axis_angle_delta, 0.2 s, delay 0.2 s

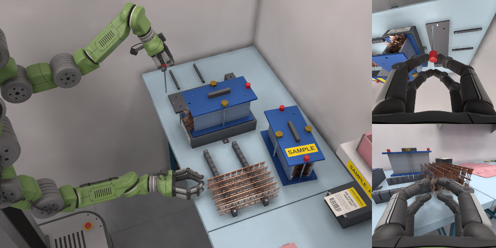R 624 -221 48, 94 -33 0, -33 -94 -1, 11, tips 19 -14 147, 18 14 147, -18 14 146, -18 -14 147. L 655 211 250, 41 -7 -91, 17 99 0, 12, tips 19 12 146, 18 -16 146, -18 -6 146, -18 4 146. Base. Camera 354 -950 1278, 20 62 -76, 94 -33 -3

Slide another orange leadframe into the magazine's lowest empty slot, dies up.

right position: 0.1 -0.5 -0.2; rotation: -0.83 0.40 -0.39 0.9; gripper: 1.1; thumb: 0.0 0.0 0.0; index: 0.0 0.0 0.0; middle: 0.0 0.0 0.0; ring: 0.0 0.0 0.0
left position: -0.1 0.0 0.0; gripper: 0.0; thumb: 0.0 -1.3 -0.6; index: -0.4 1.8 -0.8; middle: 0.0 1.8 -0.9; ring: 0.0 -1.9 -1.1
base: 0.0 0.0 0.0
